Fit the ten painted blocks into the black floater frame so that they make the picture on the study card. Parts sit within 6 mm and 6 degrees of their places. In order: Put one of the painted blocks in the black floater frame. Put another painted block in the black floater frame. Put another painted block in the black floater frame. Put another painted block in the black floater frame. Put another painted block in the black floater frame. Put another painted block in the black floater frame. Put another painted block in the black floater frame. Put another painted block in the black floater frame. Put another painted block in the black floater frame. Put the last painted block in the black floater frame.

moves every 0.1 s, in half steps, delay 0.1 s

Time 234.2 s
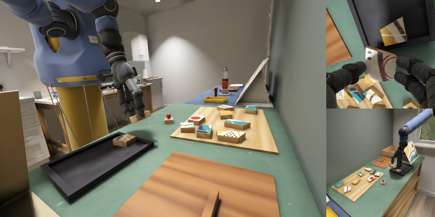C514 R472532371526595481446531578052t500462677i515537678m485536678e377404322

R436526439520466539500e444526493
R449528449519474529500e466518496
R465528467514482517500e477526497
R481522485505490509500e485534495
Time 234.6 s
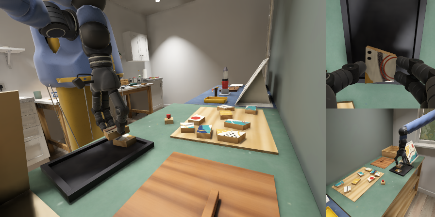C514 R457539357503600498422504563052t500462677i515537678m485536678e363411320

R490512496500496503500
R497502500
hold
hold
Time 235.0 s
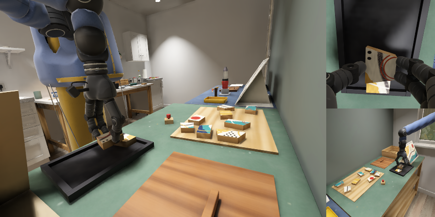C514 R454542355500600500419500559052t500462677i515537678m485536678e361415320

hold
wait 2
R501496501
hold
R500496503
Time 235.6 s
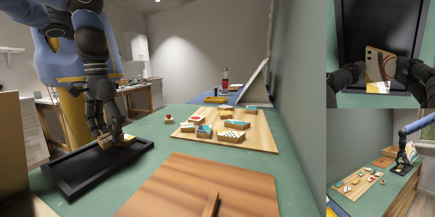C514 R454542355500600500419500559052t500462677i515537678m485536678e361415320

hold
hold
R499504501500498500500
R499512501
R500518503
